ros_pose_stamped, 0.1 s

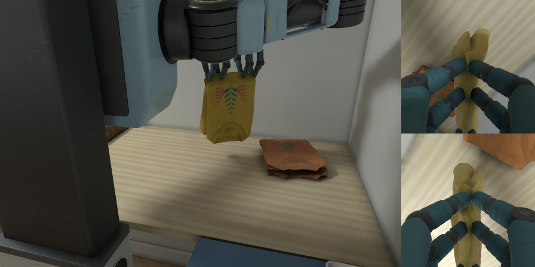R 484 -246 296, 5 4 -100, -78 -63 -7, 0, tips 19 -5 132, 19 11 132, -19 10 132, -19 -7 131. L 413 -157 298, 5 4 -100, 77 63 7, 0, tips 18 7 131, 19 -9 132, -19 -10 132, -19 9 132. Base. Camera -437 -362 465, 89 26 -38, 28 -96 -2
right_pose: {position: {x: 0.4840, y: -0.2461, z: 0.2962}, orientation: {x: -0.902, y: 0.431, z: -0.015, w: 0.031}}
right_gripper: {position: 0.0000}
right_thumb: {thumb_x: 0.0190, thumb_y: -0.0048, thumb_z: 0.1316}
right_index: {index_x: 0.0186, index_y: 0.0108, index_z: 0.1325}
right_middle: {middle_x: -0.0186, middle_y: 0.0101, middle_z: 0.1320}
right_ring: {ring_x: -0.0186, ring_y: -0.0068, ring_z: 0.1314}
left_pose: {position: {x: 0.4127, y: -0.1572, z: 0.2977}, orientation: {x: 0.428, y: 0.903, z: 0.032, w: 0.015}}
left_gripper: {position: 0.0003}
left_thumb: {thumb_x: 0.0176, thumb_y: 0.0072, thumb_z: 0.1308}
left_index: {index_x: 0.0186, index_y: -0.0093, index_z: 0.1324}
left_middle: {middle_x: -0.0186, middle_y: -0.0096, middle_z: 0.1318}
left_ring: {ring_x: -0.0186, ring_y: 0.0093, ring_z: 0.1322}
base: {forward: 0.0000, left: 0.0000, turn_left: 0.000}

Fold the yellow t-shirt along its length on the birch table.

right_pose: {position: {x: 0.4829, y: -0.2575, z: 0.2964}, orientation: {x: -0.913, y: 0.407, z: -0.013, w: 0.032}}
right_thumb: {thumb_x: 0.0184, thumb_y: 0.0258, thumb_z: 0.1089}
right_index: {index_x: 0.0186, index_y: -0.0355, index_z: 0.0946}
right_middle: {middle_x: -0.0186, middle_y: -0.0337, middle_z: 0.0960}
right_ring: {ring_x: -0.0186, ring_y: 0.0347, ring_z: 0.0956}
left_pose: {position: {x: 0.4075, y: -0.1722, z: 0.2980}, orientation: {x: 0.404, y: 0.914, z: 0.032, w: 0.017}}
left_gripper: {position: 0.0000}
left_thumb: {thumb_x: 0.0182, thumb_y: -0.0228, thumb_z: 0.1106}
left_index: {index_x: 0.0186, index_y: 0.0355, index_z: 0.0946}
left_middle: {middle_x: -0.0186, middle_y: 0.0330, middle_z: 0.0970}
left_ring: {ring_x: -0.0186, ring_y: -0.0347, ring_z: 0.0954}
base: {forward: -0.0002, left: 0.0000, turn_left: 0.000}
